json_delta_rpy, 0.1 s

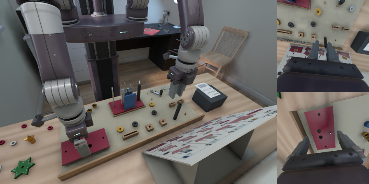R 531 -234 66, 0 0 -100, -100 2 0, 94. L 536 147 156, -1 0 -100, 2 100 0, 28. Base. Camera 815 -184 497, -67 37 -65, 44 90 5

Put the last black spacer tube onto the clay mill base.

{"left": {"position": {"x": 7.2, "y": 4.2, "z": -5.4}}}
